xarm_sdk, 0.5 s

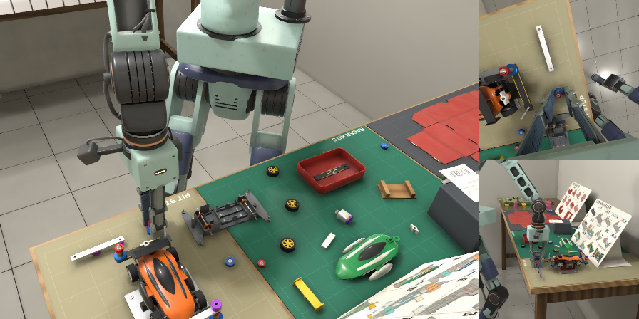R 501 -12 23, 0 0 -100, -71 -70 0, 25. Base. Camera 951 201 576, -76 -12 -64, -21 97 6
arm.set_servo_cartesian([500.5, -12.3, 22.6, 180.0, -0.2, -45.4])
arm.set_gripper_position(153)
base.move(0.0, 0.0, 0.0)

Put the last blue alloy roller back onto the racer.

arm.set_servo_cartesian([500.7, -12.4, 22.4, 180.0, -0.2, -45.4])
arm.set_gripper_position(0)
